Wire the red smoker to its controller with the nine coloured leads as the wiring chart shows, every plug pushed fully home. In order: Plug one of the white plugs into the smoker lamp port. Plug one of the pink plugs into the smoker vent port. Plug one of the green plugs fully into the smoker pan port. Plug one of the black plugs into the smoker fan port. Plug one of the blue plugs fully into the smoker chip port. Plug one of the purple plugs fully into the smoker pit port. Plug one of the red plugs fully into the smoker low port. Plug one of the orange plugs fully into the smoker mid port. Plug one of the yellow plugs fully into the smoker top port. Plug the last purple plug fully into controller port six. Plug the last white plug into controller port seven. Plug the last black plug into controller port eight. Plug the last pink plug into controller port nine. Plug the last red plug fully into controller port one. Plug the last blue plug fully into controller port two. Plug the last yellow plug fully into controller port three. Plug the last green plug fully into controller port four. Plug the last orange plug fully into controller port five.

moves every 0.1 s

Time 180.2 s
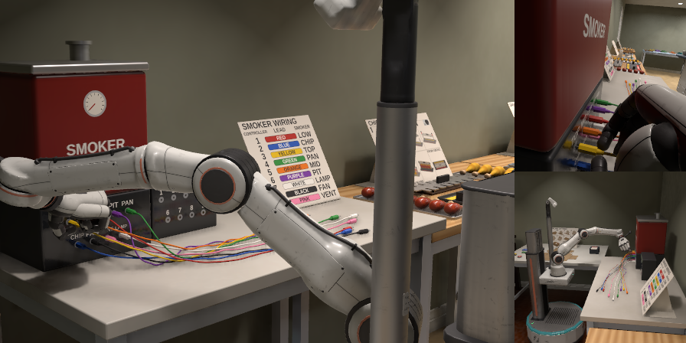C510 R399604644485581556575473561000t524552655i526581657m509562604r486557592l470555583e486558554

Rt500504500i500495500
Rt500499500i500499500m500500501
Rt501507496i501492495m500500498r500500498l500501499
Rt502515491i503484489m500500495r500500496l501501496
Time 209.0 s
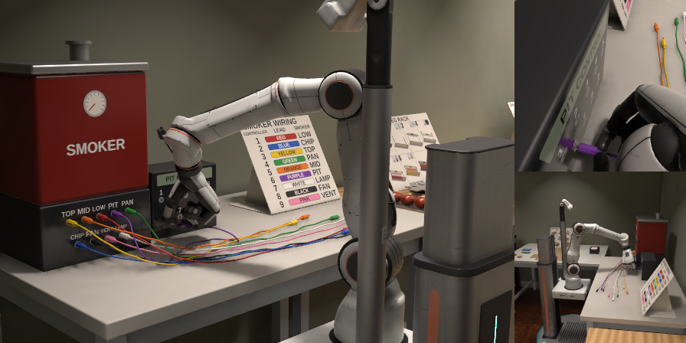C510 R447619703449585513572534560000t523557654i527577656m509564589r486561579l469559572e546527627

R496497503
R495497504
R494498503
hold
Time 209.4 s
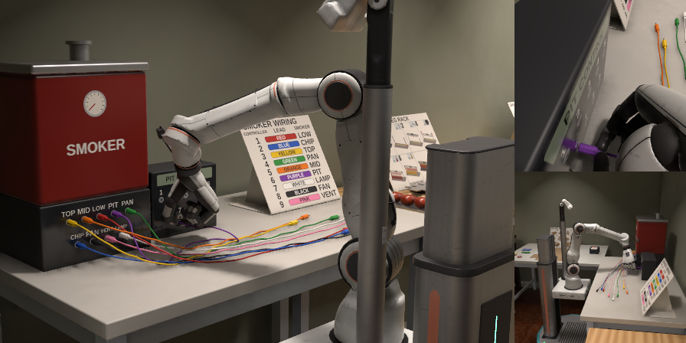C510 R446618704449585513572534560000t523557654i527577656m509564589r486561579l469559572e545527627

R496499502
R497500502
R497500503
R498500503
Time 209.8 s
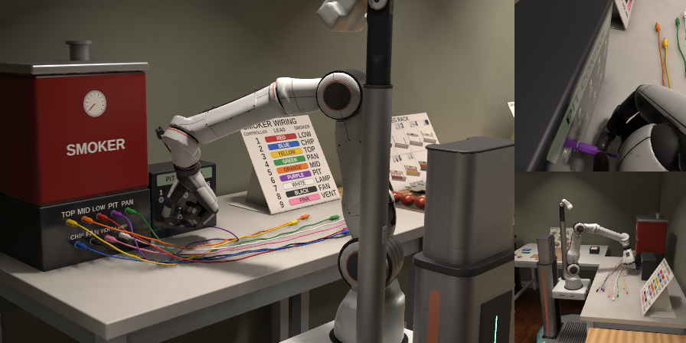C510 R446619704449585513572534560000t523557654i527577656m509564589r486561579l469559572e545527628

R498499504
R498498504
R497498503
R496498503
hold
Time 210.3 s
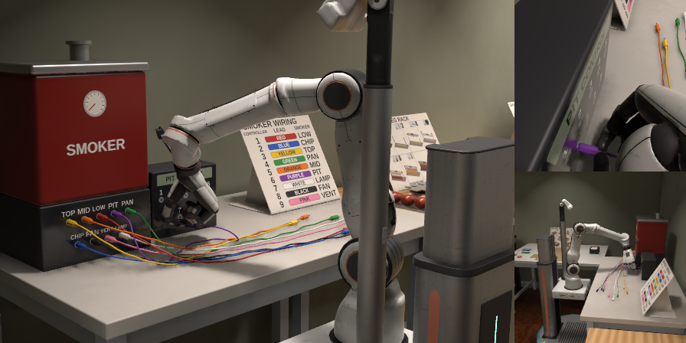C510 R446618704449585513573534560000t523557654i527577656m509564589r486561579l469559572e545527628

hold
R498498501t505519489i504480488m500499501r500500501l500500501
R500499499t503507495i501492494m500498507r500497504l501497503
R500499499t502493500i499506499m500499508r500499507l501499506
Rt501489501i499511500m500499509r500498508l501498507
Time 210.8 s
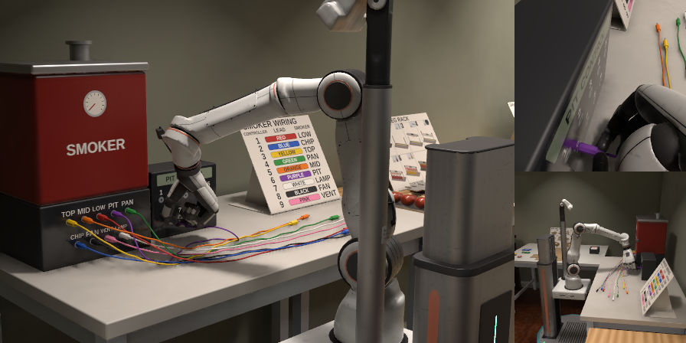C510 R446618704449585513572534560000t524555653i526579655m509562595r486559584l469557576e545527627

R503495499t500487502i498512501
R508491497t500492501m500500503r500500503
R514483494t500498500i500502500m500500503r500500503l500500502
R520475491i500499500m500500503l500500502
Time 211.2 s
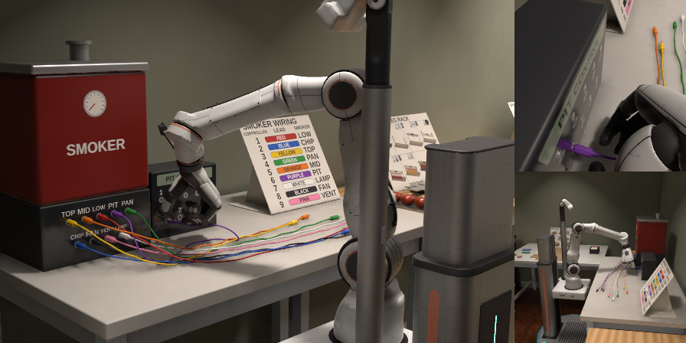C510 R449615702449585512572534561011t524543655i525590656m509562601r486559590l469556581e549526625

R528471486500502499500m500500503r500500503l500500502
R535473484500504498500m499500503r500499502l501500502
R540483499500510497500i500499500m499500503r500499502
R545495517500516496500l501499502
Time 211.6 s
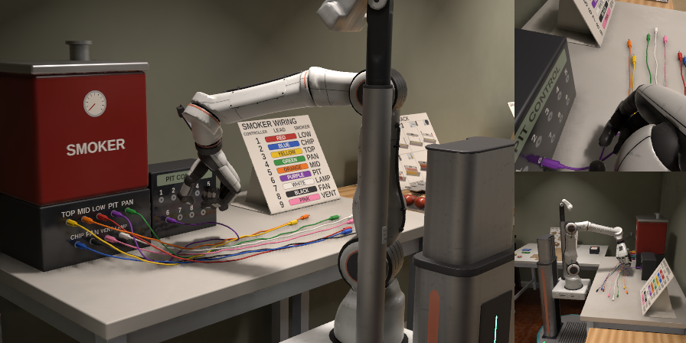C510 R463604698452586517577532555009t524544655i525589657m509562604r486558593l470556583e561525619

R545502527499519495500
R545504529500520494500
R545505530500520494500
R544504530500520494500
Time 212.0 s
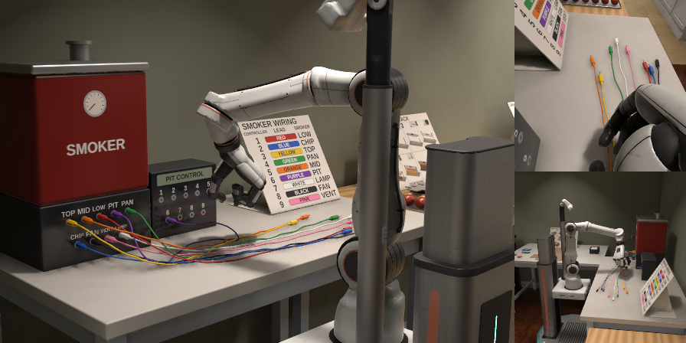C510 R484605711464589528591527531009t524544655i525589657m508561605r486557593l470555585e560525619

R544504530501520494500
R544504530501520493500
R545504531501520493500
R545505531501521494500
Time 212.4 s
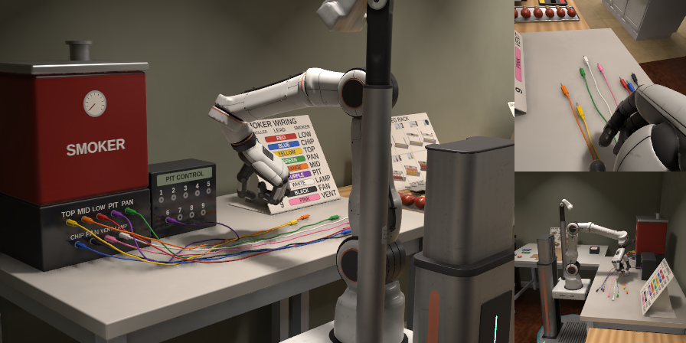C510 R504607724481591536598520503009t524544655i525589657m508561605r486557593l470555585e555525624

R544505531501520494500
R544504531501520494500
R543504531500520494500
R544505532501520494500
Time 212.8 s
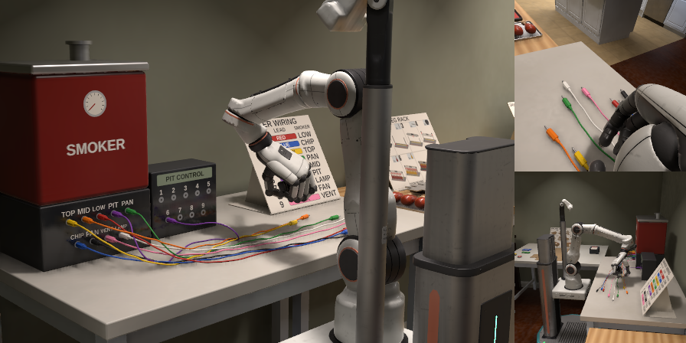C510 R524608737498592539596512474009t524544655i525589657m508561605r486557593l470555585e549527634

R545505532501520494500
R545505531501520494500
R544505531501520494500
R544506531501519494500
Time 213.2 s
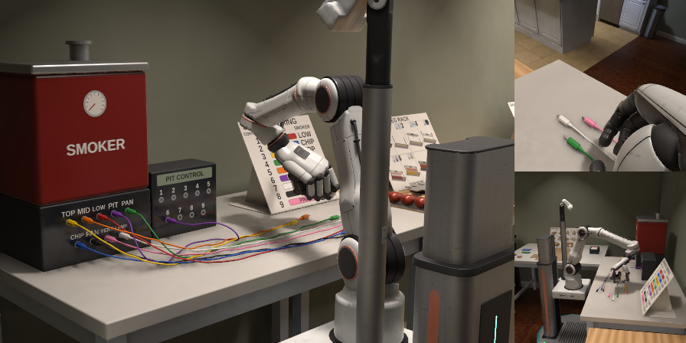C510 R544610751517591537584506447009t524544655i525589657m508561605r486557593l470555585e545532651

R543509529501518494500
R541513523501516495500
R533520512501511496500
R523524501501506497500
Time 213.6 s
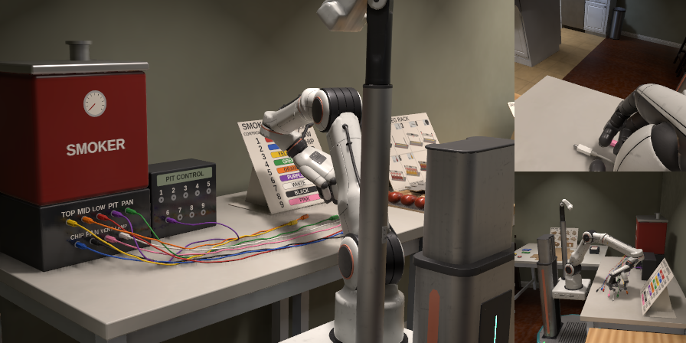C510 R562616761531590531570500429009t524544655i525589657m508561605r486557593l470555585e546539666

R512519495
R506511494
R503504496
R501501498
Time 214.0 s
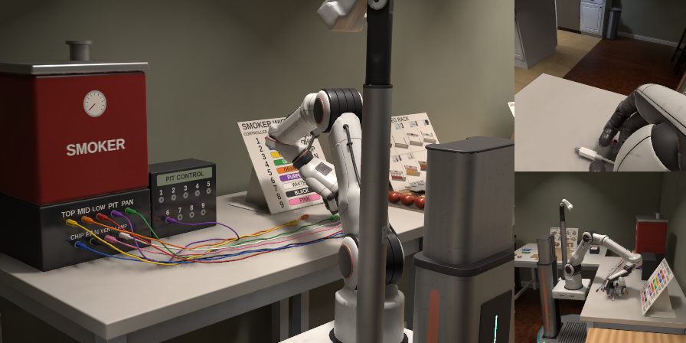C510 R566622759533589531569500427009t524544655i525589657m508561605r486557593l470555585e546539666

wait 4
R500499499
hold
R500499498
hold
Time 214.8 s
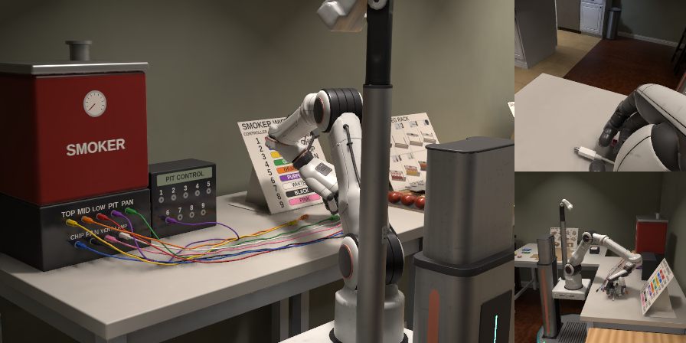C510 R565622759533589531569500427009t524544655i525589657m508561605r486557593l470555585e546539666

R500499499
hold
R502501500
R505502500
R508505501
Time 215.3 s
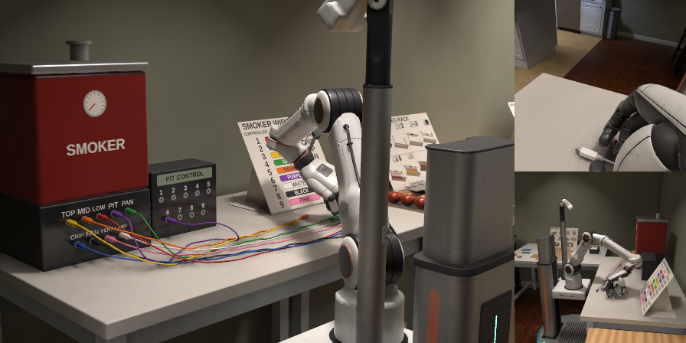C510 R567623759533589531569500427009t524544655i525589657m508561605r486557593l470555585e546539666

R510508502
R508509501500501500500
R506508500
R504505500
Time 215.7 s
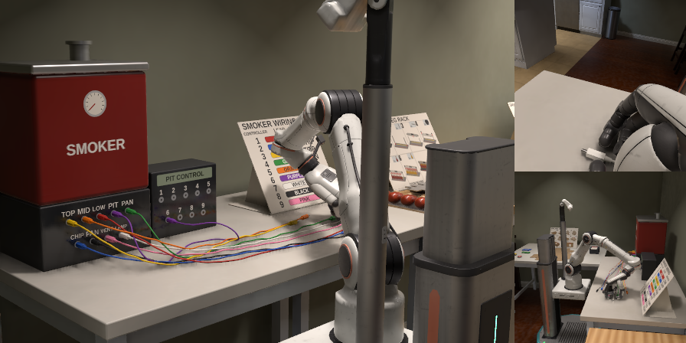C510 R570627760533589531568500427009t524544655i525589657m508561605r486557593l470555585e547540668

R502503499
hold
R501503500r500500501
hold
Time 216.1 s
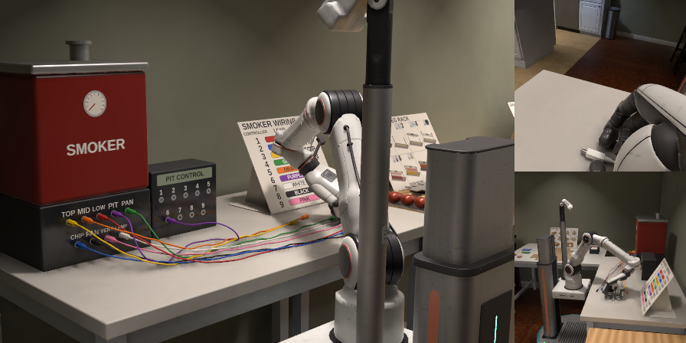C510 R570627760533590530568499427009t524544655i525589657m508561605r486557594l470555585e547540668

hold
Rr499500500
Rt500504500i500495500
hold
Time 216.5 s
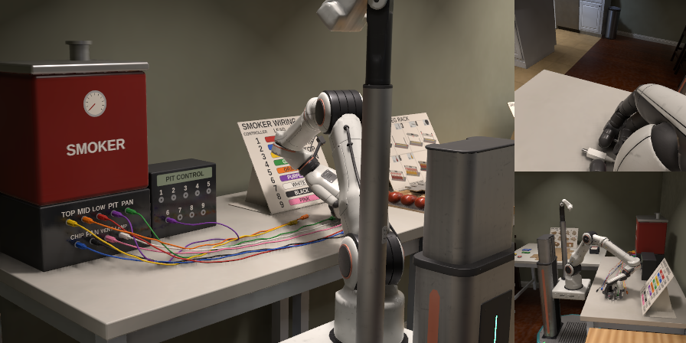C510 R570628760533589531568500427006t525546654i525587657m508561605r485557594l470555585e547540668

Ri501495500
R501500499t500503500i501495500
Ri501495500
Rt499503500i500495500
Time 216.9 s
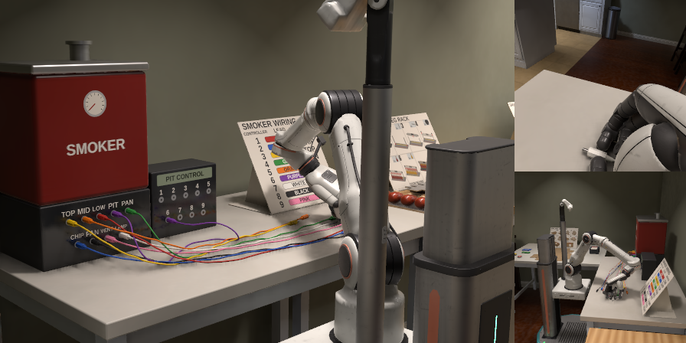C510 R570628760533589531568500427001t525550654i526582657m508562605r485557594l470555585e547540668

Rt499503500i500495500
Rt499499500i500495500r501500500
R500501499t500501499i500498498m500500499r501500499l500500499
Rt501504498i501495497m500500496r500500496l500501497
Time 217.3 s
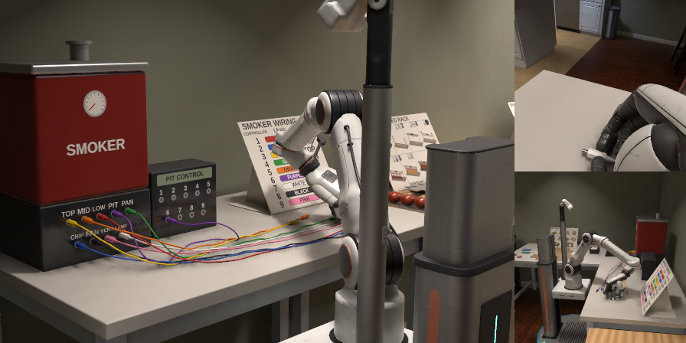C510 R570628760533589531568500427000t524550654i526579657m509561605r486557593l470555584e547540668

R500500500t501508497i501494496m500500495l501501496
Rm500500495r500500496l501501496
Ri501494497m500500495r500500496l501501496
Rt501505498i501495498m500500496r500500496
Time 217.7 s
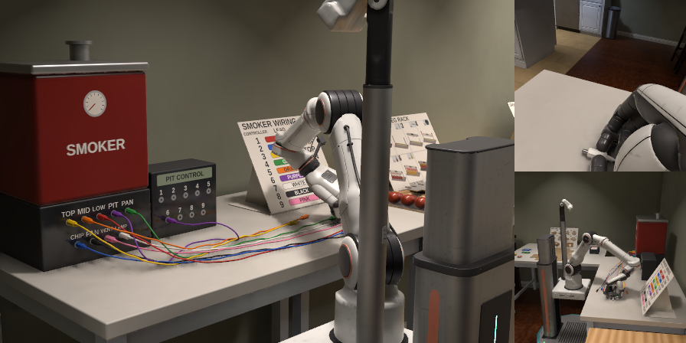C510 R570628760533589531568500427000t525551654i526579656m509562598r486557588l470557579e547540668

Rm500500496r500501496l501501497
Rm500500496r500501496l500501497
Rm500500496r500501496l500501497
Rm500500496r500501496l500501497
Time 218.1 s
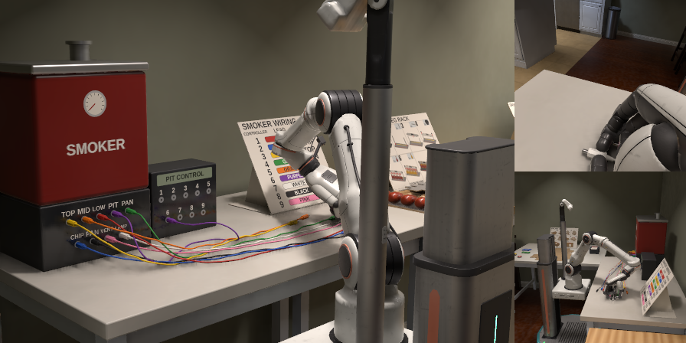C510 R570628760533589531568500427000t525551654i526579657m509562593r486558583l470558575e547540668

Rt500504499i500496498m500501496l500501497
Rt500503499i500497498m500502498r499502498
Rr499502499
R500500499m500501501
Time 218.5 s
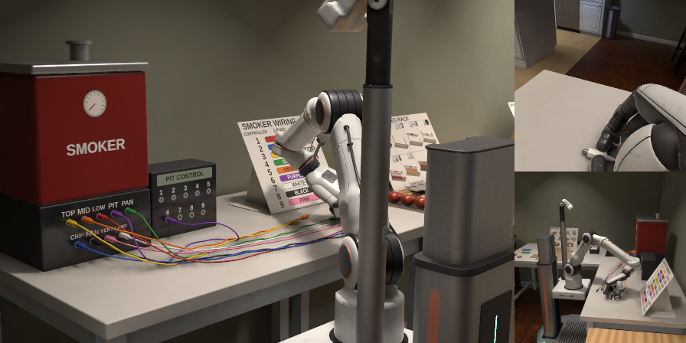C510 R570628760533589531568500427000t524551654i526579656m509564590r486560581l469559573e547540668

Rm500500501l501500501
R500499499
R500497499t501504499i501495498
R500493499t501503499i501496499m500500499r500501499l500500499
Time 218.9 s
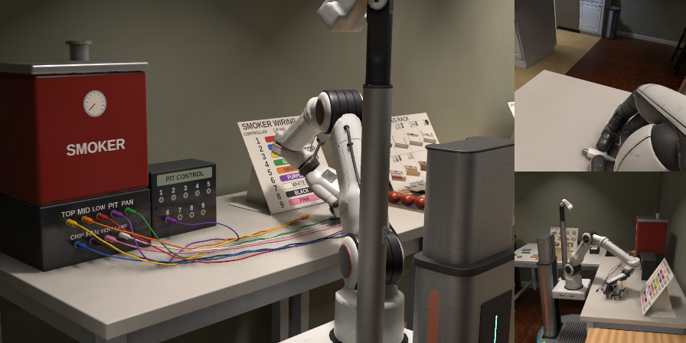C510 R570627760533589531568500427000t525551654i526579656m509563591r486560581l469559574e547540668

R499486498
R497480497501498501500t500503499m500500501r500501500l500499500
R489475493501495501500r500500501
R479473487501492501500
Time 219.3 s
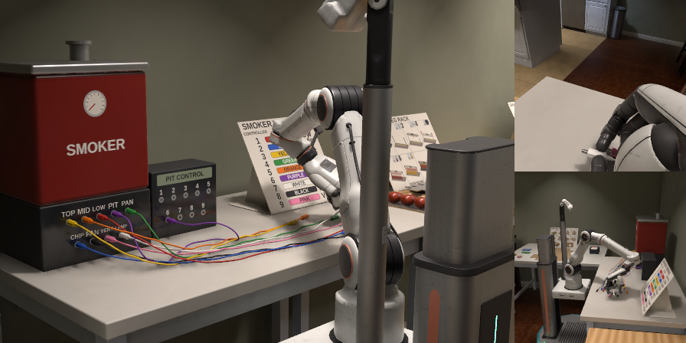C510 R566618758531589533572501431000t524551654i526579657m509563591r486561581l469558573e548537663

R469480481501488502500
R461490476501484503500t501505498i501495497m500500499r500500499l501501500
R458497474501483503500t501506498l501501499
R457498473501482504500t501507497i501494496m500501498r500501498
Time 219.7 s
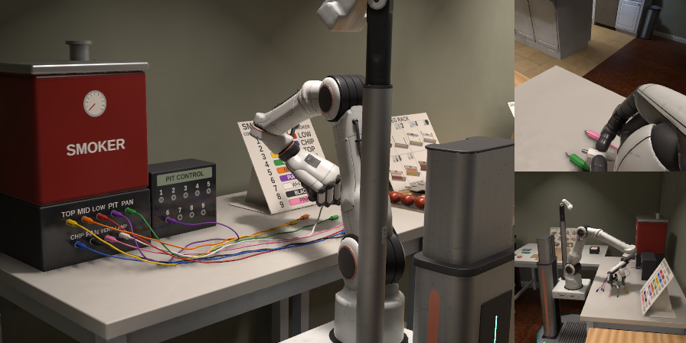C510 R548615749518589541587505450000t524552654i527579657m509563590r486561581l469559573e547531648

R457498473501482504500i501493497
R458498473501482504500t501507496i501493496
R457498474500481505500
R458498475500482505500t501508496i501492496
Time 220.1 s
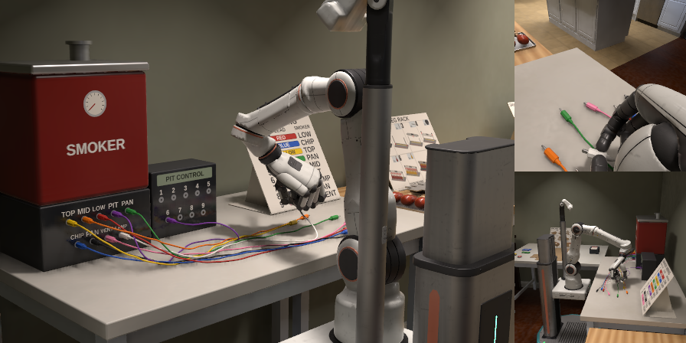C510 R528614738501589546597511476000t524552654i526578656m509564589r486561580l469559572e551527633

R458498475500482505500t501508497
R457498474500481505500
R458498474500481505500
R458498475500481505500
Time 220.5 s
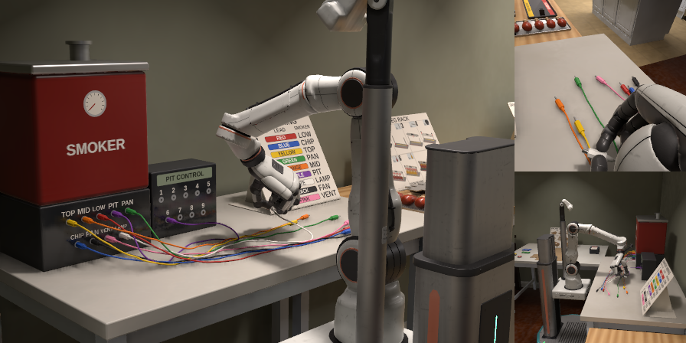C510 R508614726483588545599517504000t524552654i526578656m509564589r486561580l469559572e556525624

R458498476501481505500
R457498476501481505500
R457498476500481505500
R457498476500481505500
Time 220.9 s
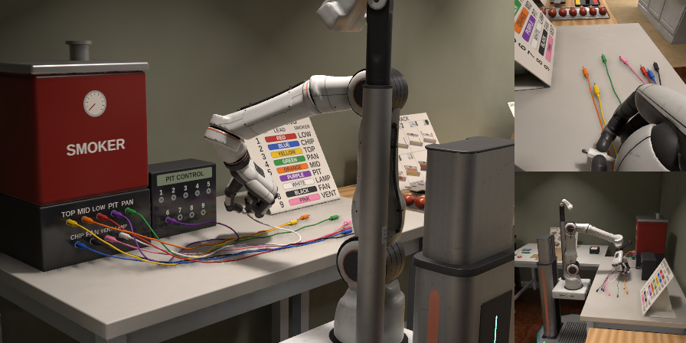C510 R488613716466586539592522532000t524552654i526578656m509564589r486561580l469559572e560525619

R458498477500481505500
R457499476500481505500
R459500479500482504500
R462502484500484504500
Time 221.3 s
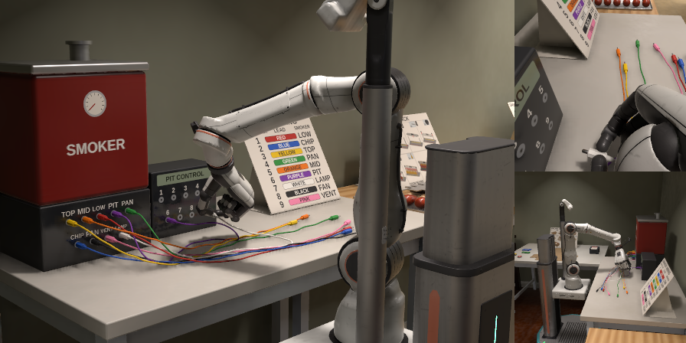C510 R469613705453583529580525555000t524552654i526578656m509564589r486561580l469559572e562525619

R470506494500489504500
R477511503500493503500
R487511507
R494507507
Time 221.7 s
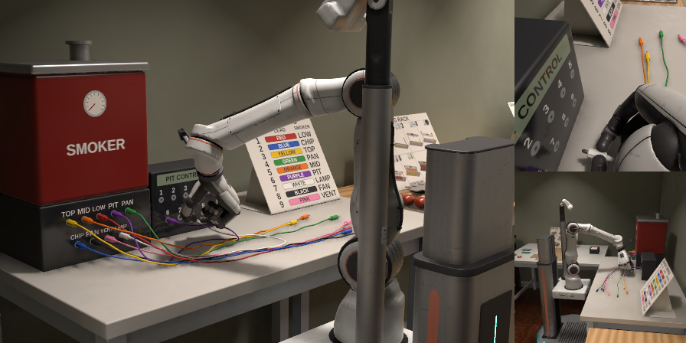C510 R460618706449582525574527562000t524552654i526578656m509564589r486561580l469559572e557525621

R498503505r499500499
Rt501505498i501495498
Rt501503499i501496499r499500500
R501499500500499500500m500499501r500500501l500500501
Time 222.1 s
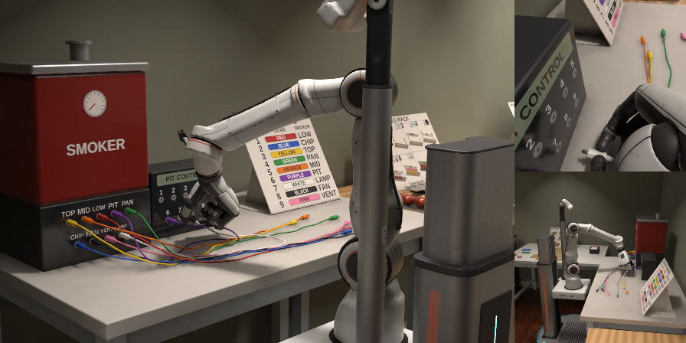C510 R459618707448582525574528562000t524551654i526579657m509564589r485561580l469559572e556525622

hold
Rt500504499m500499502r500499501
hold
hold
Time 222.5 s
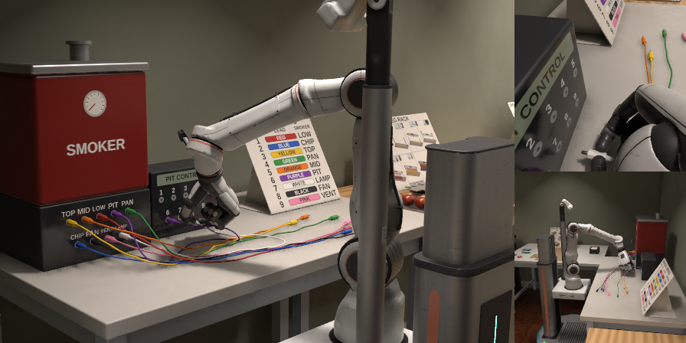C510 R459618706448582524573528562000t524551655i526578657m509563591r486560581l468559573e556525622

R501499501
hold
hold
R499499502
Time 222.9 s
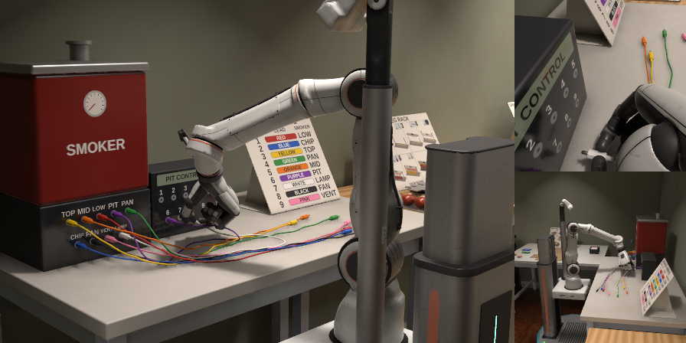C510 R459618707448582524573528562000t524551655i526578657m509563591r485560581l468559573e556525622

R496499504499500500500
R493498508498500499500
R490498510498500498500
R491499510
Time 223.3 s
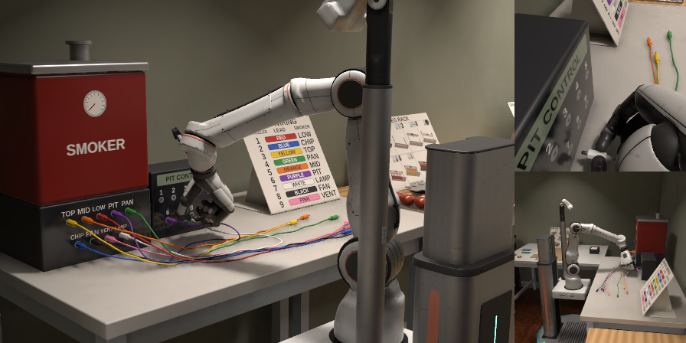C510 R456618710450584522574528561000t524551655i526578657m509563591r485560581l468559573e552526624

R492499509500500499500t501505498i500495497l501500501
R495499506l501500500
R497499504
R499499502500500501500i501495498l501500500
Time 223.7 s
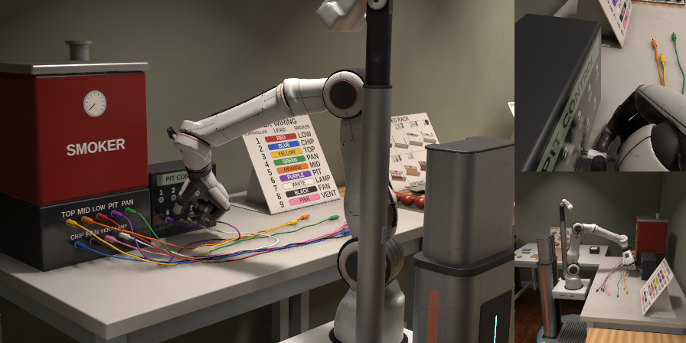C510 R453617713451584522574527562000t524551655i526578657m509563591r485560581l469559573e548526626

R499499502
hold
hold
hold
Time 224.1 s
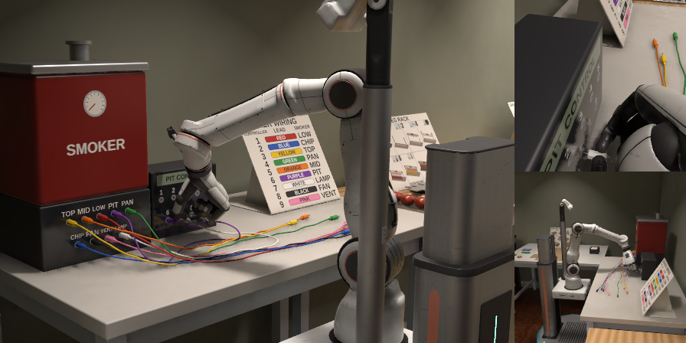C510 R453617713450584522574528562000t524551655i526578657m509563591r486560581l469559573e548526626

R499499501t502510496i502491495m500500501r500500501l501499501
R498499502t503516492i503485491
R498499503t504522489i504479487m500501500r500501500
R498499503t504524487i504477485m500501498r500501498l500501499
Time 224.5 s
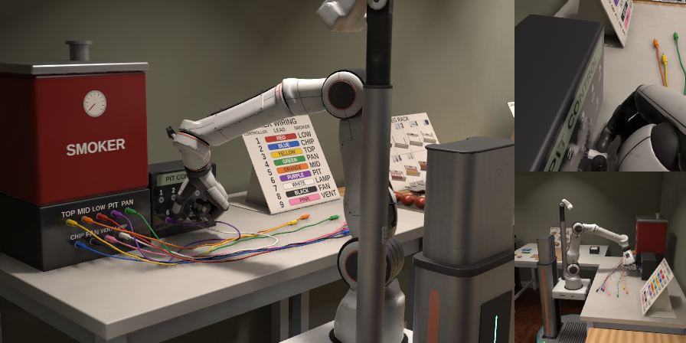C510 R453617713450584522574528562000t523552655i526578657m509563592r486561582l469558574e548526627

R499499503i505477485
R499499503m500500498
Rr500500499l500500499
hold
hold
